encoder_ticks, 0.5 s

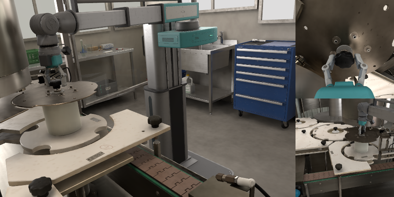R joints 76 238 239 0 -90 159, 285 -928 168, 0 0 -100, 81 58 0, 48. Torso joints 914. Camera 1140 -1210 371, -75 59 -32, 64 77 -8
2910,238,239,2048,1024,3852,48,914

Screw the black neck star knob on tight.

2911,239,240,2052,1022,3321,55,913
